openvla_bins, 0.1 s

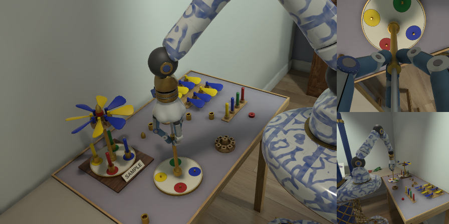R 13 79 908, 10 80 59, 99 -5 -10, 7, tips 0 -10 146, 11 7 146, -9 5 145. Base. Camera 761, -10 -80 -59

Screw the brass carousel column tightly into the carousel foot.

128 129 128 128 130 130 0 128 128 128 128 128 128 128 128 128 128 128 128
